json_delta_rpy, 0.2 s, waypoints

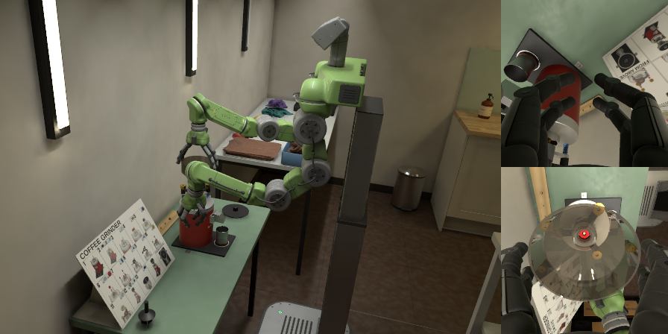R 544 60 1104, 0 0 -100, -100 0 0, 126, tips 18 -79 144, 18 79 144, -18 79 144, -18 -79 144. L 504 223 920, 17 -18 -97, 70 71 0, 23, tips 18 20 146, 18 -20 146, -18 -20 147, -18 20 146. Base. Camera -53 1595 1811, 21 -89 -40, -96 -26 7

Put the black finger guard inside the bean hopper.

{"right": {"position": {"x": 0.4, "y": -0.1, "z": 17.2}, "thumb": {"thumb_x": 0.1, "thumb_y": -2.1, "thumb_z": -1.1}, "index": {"index_x": 0.0, "index_y": 2.0, "index_z": -1.0}, "middle": {"middle_x": 0.0, "middle_y": 2.0, "middle_z": -1.0}, "ring": {"ring_x": 0.0, "ring_y": -0.4, "ring_z": -0.5}}, "left": {"position": {"x": 0.7, "y": 24.0, "z": -4.9}, "rotation": {"roll": 0.0, "pitch": 0.1, "yaw": 7.5}, "grip": 0.19, "thumb": {"thumb_x": 0.0, "thumb_y": 0.1, "thumb_z": 0.0}, "index": {"index_x": 0.0, "index_y": -0.1, "index_z": 0.2}, "middle": {"middle_x": 0.0, "middle_y": -0.4, "middle_z": 0.2}, "ring": {"ring_x": 0.0, "ring_y": 0.3, "ring_z": 0.1}}, "base": {"forward": -0.1, "left": -0.1, "turn_left": 0.0}}
